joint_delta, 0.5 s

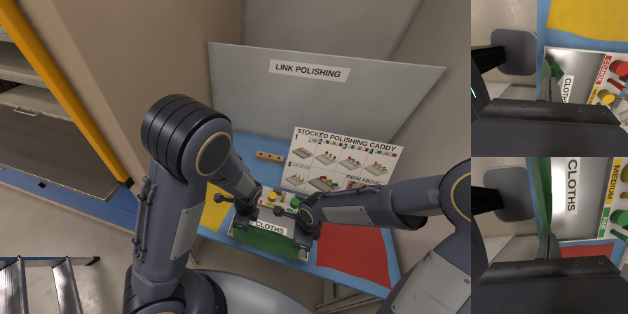R joints -25 35 -4 125 -33 31 -38, 341 -92 121, 0 0 -100, 100 1 0, 3. L joints -47 39 -31 125 0 27 111, 339 93 120, 0 0 -100, 100 0 0, 2. Torso joints 592. Base. Camera 48 26 786, 65 22 -73, 32 -95 0

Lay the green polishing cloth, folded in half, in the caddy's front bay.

R529548499445496498475497 L550546519443509500473498 B500500500
